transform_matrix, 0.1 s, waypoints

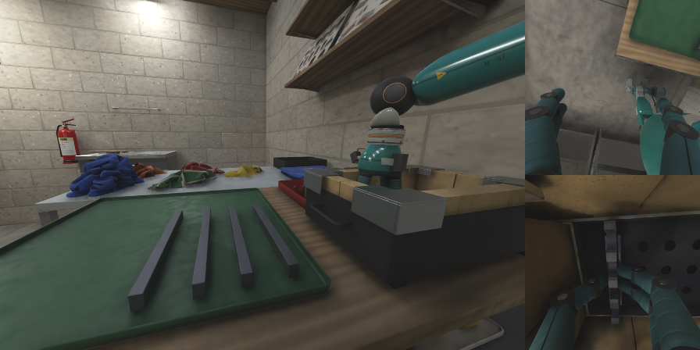R 400 -399 52, 1 6 -100, -21 -98 -6, 11, tips 0 -13 146, 12 14 146, -12 15 147. L 301 364 303, 0 0 -100, 0 -100 0, 126, tips 0 75 145, 12 -74 147, -12 -74 147. Base. Head -26 12. Camera 188 -40 209, 88 -43 -20, -43 -90 0
right matrix: 0.979 -0.206 0.006 0.400 -0.205 -0.977 0.064 -0.399 -0.008 -0.064 -0.998 0.052; gripper: 0.011; thumb: 0.000 -0.013 0.146; index: 0.012 0.014 0.146; middle: -0.012 0.015 0.147
left matrix: 1.000 0.002 -0.003 0.301 0.002 -1.000 -0.001 0.364 -0.003 0.001 -1.000 0.303; gripper: 0.126; thumb: 0.000 0.075 0.145; index: 0.012 -0.074 0.147; middle: -0.012 -0.074 0.147
base: 0.000 0.000 0.000
head: -0.449 0.202

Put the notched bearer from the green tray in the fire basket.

right matrix: 0.980 -0.197 0.008 0.399 -0.197 -0.978 0.072 -0.400 -0.007 -0.072 -0.997 0.060; gripper: 0.023; thumb: 0.000 -0.020 0.145; index: 0.012 0.019 0.146; middle: -0.012 0.020 0.146
left matrix: 1.000 0.002 0.000 0.301 0.002 -1.000 0.000 0.364 0.000 0.000 -1.000 0.303
head: -0.447 0.201
